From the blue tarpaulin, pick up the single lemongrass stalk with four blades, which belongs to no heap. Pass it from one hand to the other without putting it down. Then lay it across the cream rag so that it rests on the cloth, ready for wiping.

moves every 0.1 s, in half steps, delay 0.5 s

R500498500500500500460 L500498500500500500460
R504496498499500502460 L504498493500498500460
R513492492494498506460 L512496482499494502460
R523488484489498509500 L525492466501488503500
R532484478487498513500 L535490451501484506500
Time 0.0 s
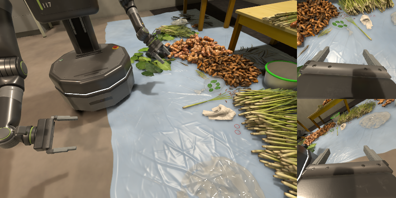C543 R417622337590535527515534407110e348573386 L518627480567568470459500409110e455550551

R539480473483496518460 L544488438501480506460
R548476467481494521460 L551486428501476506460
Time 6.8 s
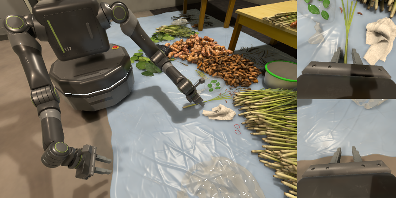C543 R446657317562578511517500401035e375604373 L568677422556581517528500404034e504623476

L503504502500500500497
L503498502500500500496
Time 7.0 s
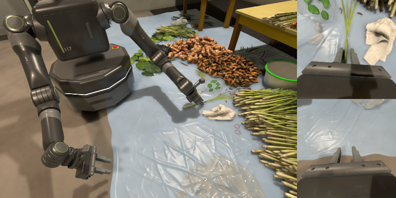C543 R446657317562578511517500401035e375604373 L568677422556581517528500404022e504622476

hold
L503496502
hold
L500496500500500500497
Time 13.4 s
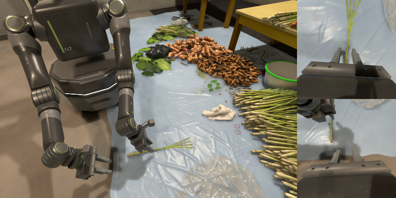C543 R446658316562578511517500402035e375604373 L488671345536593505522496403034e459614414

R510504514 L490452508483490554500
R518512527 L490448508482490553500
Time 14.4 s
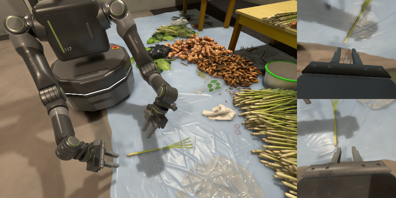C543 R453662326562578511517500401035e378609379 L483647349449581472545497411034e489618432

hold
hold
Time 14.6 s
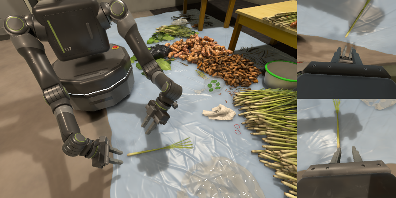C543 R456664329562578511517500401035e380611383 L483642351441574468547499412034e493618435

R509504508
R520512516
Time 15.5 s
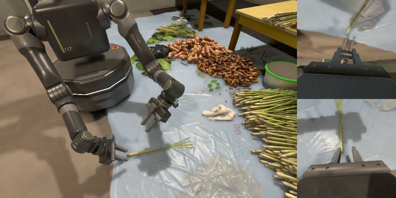C543 R461668334562578511517500401035e384611385 L483639351438571467548500412034e495618437

R506510506
R501504503500500500497
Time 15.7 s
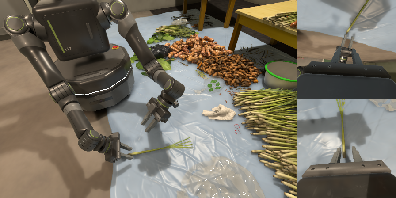C543 R465671337562578511517500402035e387610386 L483639351438571467548500412034e495618437

hold
R499496502500500500497
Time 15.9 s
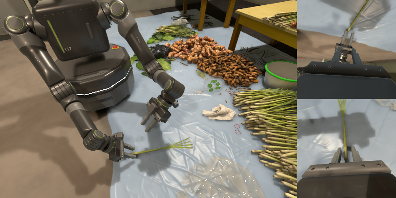C543 R468674339562578511517500401031e389608386 L483639351438571467548500412034e495618437

hold
R499498502498500499497
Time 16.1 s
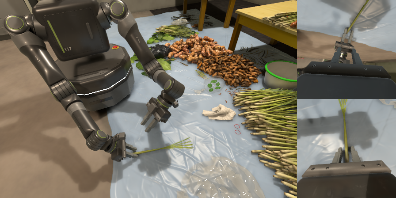C543 R469676340562578511517500401028e390606385 L483639351438571467548500412034e495618437

hold
R499498502500500500497
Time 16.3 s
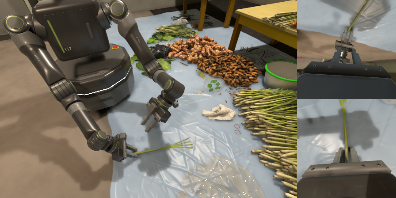C543 R469677341562578511517500402025e391605385 L483639351438571467548500412034e495618437

hold
R500496500500500500497
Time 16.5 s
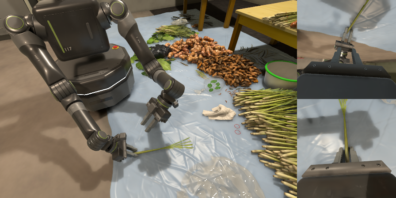C543 R469677341562578511517500402022e391605385 L483639351438571467548500412034e495618437

hold
R497496501500500500497
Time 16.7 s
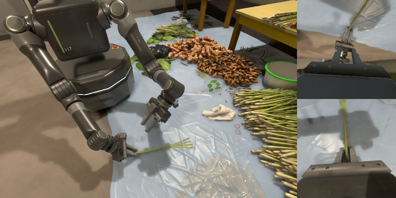C543 R469677341562578511517500402019e390606385 L483639351438571467548500412034e495618437

hold
R499498502
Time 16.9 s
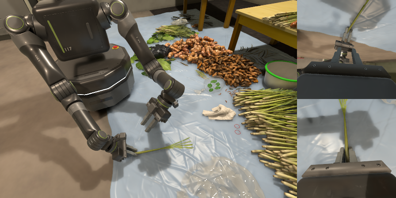C543 R469677341562578511517500402016e390606385 L483639351438571467548500412034e495618437

hold
hold
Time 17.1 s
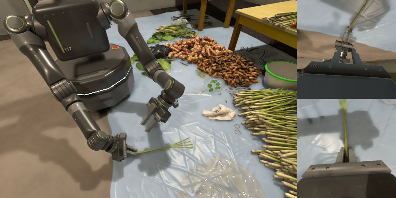C543 R469677341562578511517500402013e391606385 L483639351438571467548500412034e495618437

hold
hold
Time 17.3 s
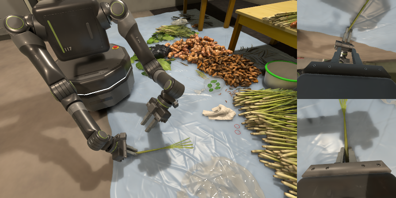C543 R469677341562578511517500402012e390606385 L483639351438571467548500412034e495618437

R497488501501498498500
R493476500501494498500
R488460499500488500500
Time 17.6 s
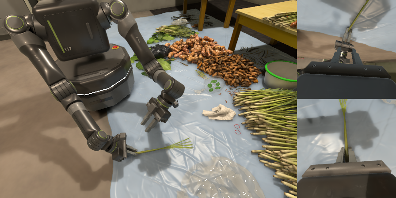C543 R469677341562578511517500402012e390606385 L483639351438571467548500412034e495618437

R487446498500480500500
R484434499500474500500
R483428501500472500500
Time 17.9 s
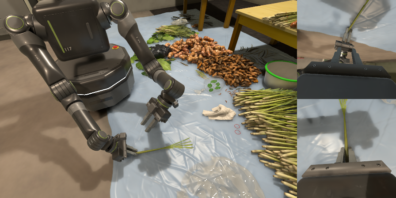C543 R469677341562578511518500402012e390606385 L483639351438571467548500412034e495618437

R484432502500474500500
R486440500500480500500
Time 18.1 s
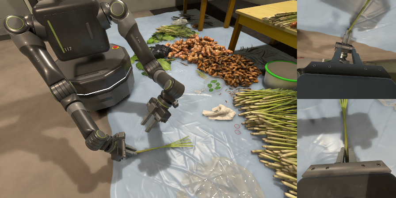C543 R469675341562578512519500402012e390607385 L483639351438571467548500412034e495618437

R490452501501486498500
R492466502501490498500
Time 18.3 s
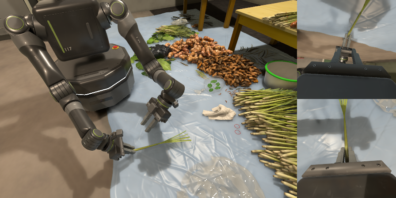C543 R467667340560578518529500404012e389607385 L483639351438571467548500412034e495618437

R494482501500494500500
hold
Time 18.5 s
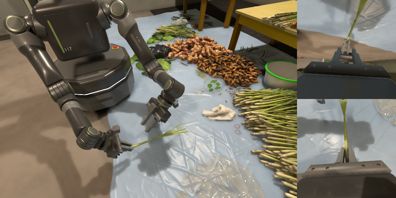C543 R465660340558578524539500408012e388606384 L483639351438571467548500412034e495618437

hold
L494510498
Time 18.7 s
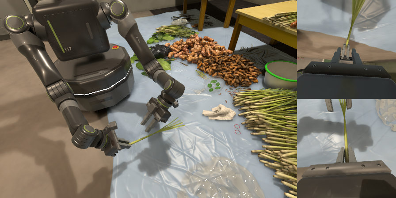C543 R464654340556578528545500411012e388605382 L483639351438571467548500412034e495618437

L488522497500498500497
L483532493
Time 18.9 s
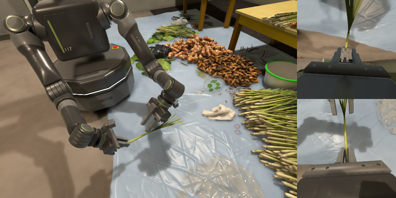C543 R463651340555578530548500412012e387605381 L483639351438571467548500412034e495618437

L482534491
L484530492
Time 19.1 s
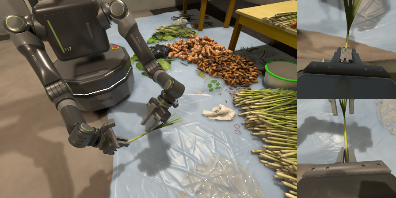C543 R463651340555578530548500412012e388604381 L483639351438571467548500412034e495618437

L487524494
L491518496498500499497
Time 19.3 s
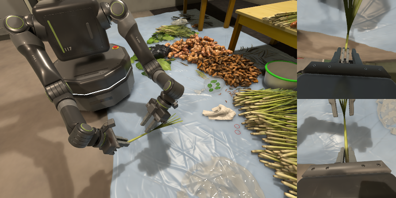C543 R463651340555578530548500412012e388604381 L482641351438571467548500412034e495618437

L492514497
L497506498500500500497
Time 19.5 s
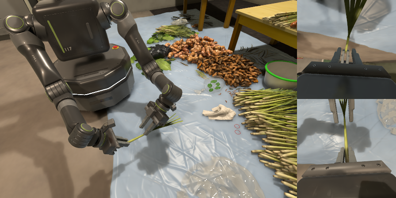C543 R463651340555578530548500412012e388604381 L480645350438571466548500412034e493619437

hold
L500496500500500500497
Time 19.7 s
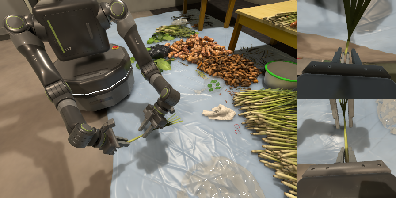C543 R463651340555578530548500412012e388604381 L478648349438571466548500412031e491620436

hold
L499498502501500498497
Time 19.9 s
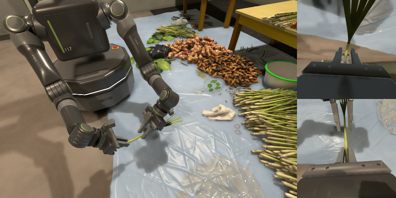C543 R463651340555578530548500412012e388604381 L477651349438571466548500412028e489621436

hold
L500498500500500500497
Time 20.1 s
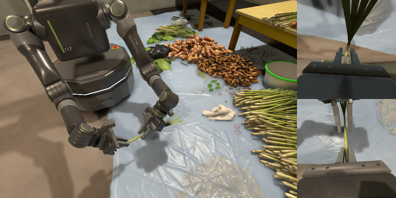C543 R463651340555578530548500412012e388604381 L477651348438571466548500412025e489621436

hold
L500498500498500499497
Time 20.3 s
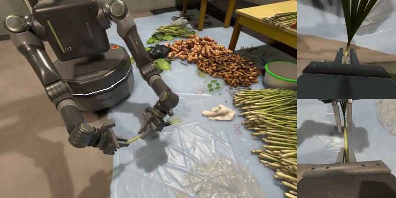C543 R463651340555578530548500412012e388604381 L477651348438570466548500412022e489621436

hold
L499498502500500500497
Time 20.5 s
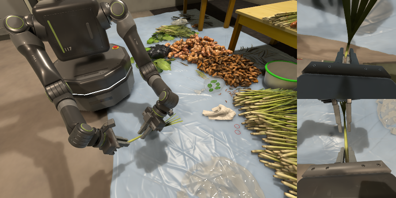C543 R463651340555578530548500412012e388604381 L477651348438571466548500412019e489621436

hold
L500498500500500500497
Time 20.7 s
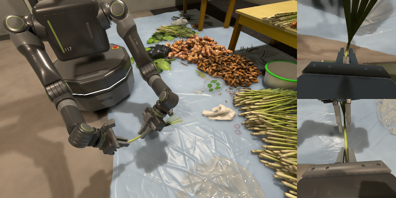C543 R463651340555578530548500412012e388604381 L477651348438571466548500412016e489621436

hold
R500498500498500499529
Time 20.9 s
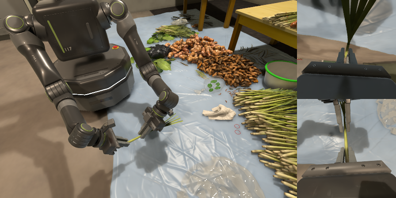C543 R463651340555578530548500412012e388604381 L477651348438571466548500412013e489621436

L499498502
hold
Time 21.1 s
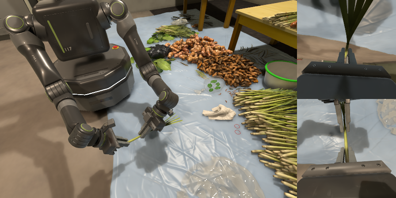C543 R463651340555578531548500412012e388604381 L477651348438571466548500412010e489621436

hold
hold
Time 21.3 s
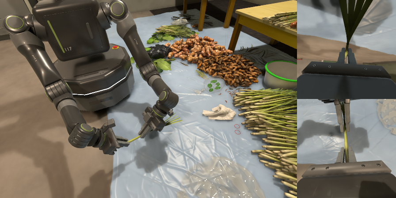C543 R463651340555578531548500412012e388604381 L477651348438571466548500412009e489621436

hold
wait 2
R497496501500500500519 L503498499
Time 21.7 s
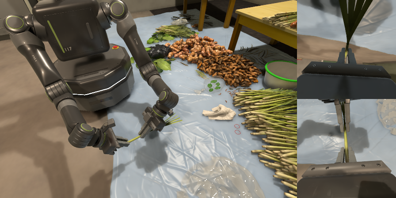C543 R463651340555578530549500413012e388604381 L477651348438571466548500412009e489621436

R491488499 L516498506500494500500
R482480495 L534496511500488500500
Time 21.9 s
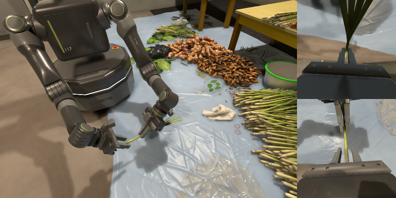C543 R463651340555578530548500413039e388604381 L477651348438571466548500412009e489621436

R468472491 L557498519500480500500
R455466484 L577498525500474500500
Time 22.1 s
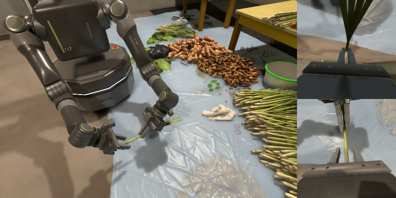C543 R463651340555578530548500412041e388604381 L477651348438571466548500412009e489621436

R445462478 L590496531500468500500
R438462473 L599496532500464500500
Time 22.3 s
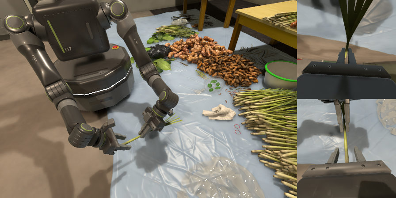C543 R463651340555578530548500412055e387604381 L477651348438571466548500412009e489621436

R442470475 L602498535500462500500
R451476479 L602498535500462500500
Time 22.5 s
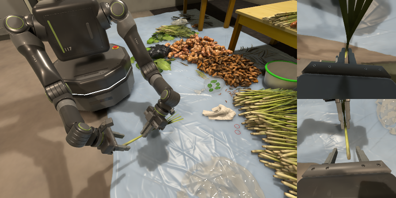C543 R461649340555578530548500412060e386605381 L481651350440571463552500415009e491621438

R464480486 L600498533500462500500
R473484489 L599498532498462499500
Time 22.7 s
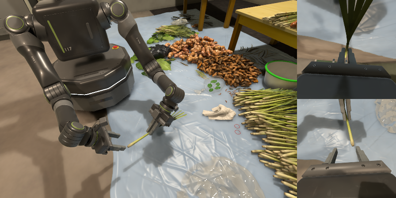C543 R456645338555578530548500412060e383607381 L489651352444571458560500420009e495621444

R487492494 L598500534498464499500
L598502534500464500500
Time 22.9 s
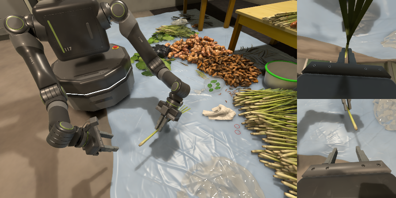C543 R449641335555578530548500412060e379608379 L500651356450571450571500429009e501620451

R500498500 L598504534501462498500
L598504534501462498500
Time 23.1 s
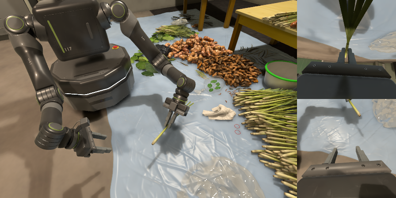C543 R445639333555578530548500412060e376608377 L509651359456571445578501437009e506619458

L596506533500462500500
L593508533498462499500
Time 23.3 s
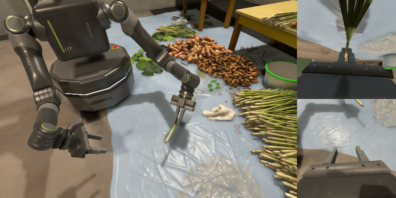C543 R441637331555578530548500412060e374608376 L522651363466571438588500453009e511616464

L591512532499462497500
L591514532501462498500
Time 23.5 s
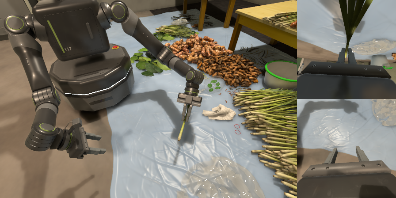C543 R440637331555578530548500412060e373608375 L533651367475571434594501465009e514614469

L589516533500462500500
L584518532500462500500
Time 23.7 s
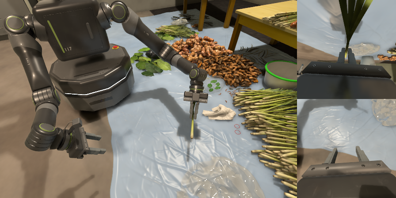C543 R440637331555578530548500412060e373608375 L541652370483571432597500476009e517611473

L578524531500464500500
L572528526501466498500
